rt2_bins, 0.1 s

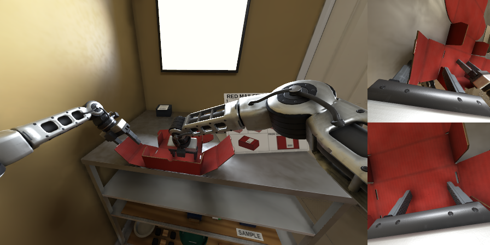R 575 -17 878, 41 -9 -91, -21 -98 0, 89. L 605 227 923, 14 -52 -84, -19 -85 49, 72. Base. Camera 129 -2 1256, 90 -2 -43, -3 -100 0

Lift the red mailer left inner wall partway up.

0 128 128 128 128 128 128 48 127 123 133 128 128 128 88 128 128 128
